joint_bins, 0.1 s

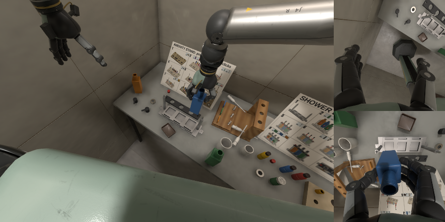R joints 111 15 -114 96 -70 19 100, 526 -55 264, -1 -1 -100, 34 94 -1, 44, tips 0 -31 144, 23 30 146, 0 30 146, -23 31 146. L joints -13 139 18 111 -67 43 -136, 456 386 448, 0 0 -100, 0 -100 0, 126, tips 0 76 145, 23 -74 147, 0 -74 147, -23 -74 147. Torso joints 827. Base. Head 12 57. Camera 124 16 740, 53 11 -84, 20 -98 0

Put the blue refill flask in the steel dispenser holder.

121 121 125 121 133 124 131 59 128 128 128 128 128 128 128 128 128 128 128 128 128 128 128 128 128 128 128 255 128 128 128 128 128 128 128 128 128 128 128 128 128 128 128 128 128 128
